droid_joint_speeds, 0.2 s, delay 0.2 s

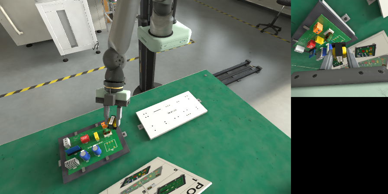R joints 47 47 -1 89 39 12 -47, 533 -504 118, 46 -33 -82, 60 80 1, 32. Torso joints 540. Camera 825 -525 578, -57 31 -76, 46 89 2

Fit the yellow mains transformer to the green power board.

[-0.78, 0.28, -1.01, -0.23, 0.14, 0.24, 1.09, 1.00, 0.000]
